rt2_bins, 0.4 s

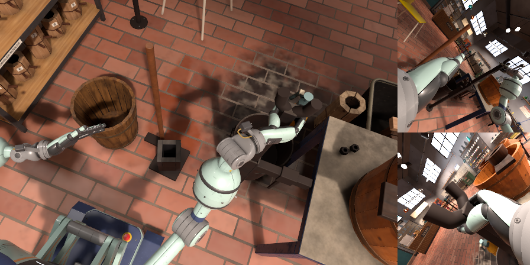R 743 -495 1053, 99 0 -10, 0 -100 -2, 29, tips 15 27 124, 21 75 125, 4 67 125, -13 75 122. L 468 46 800, -10 -100 0, -99 10 3, 28, tips 55 -104 75, 26 -140 101, 5 -154 102, -18 -145 97. Camera 291 -354 1719, 39 8 -92, 36 -93 7

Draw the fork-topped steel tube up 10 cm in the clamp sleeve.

0 128 128 133 128 128 128 255 130 148 120 128 115 125 128 120 125 128 124 127 128 128 128 128 128 128 179 128 128 128 128 128 128 128 128 128 128 128 128
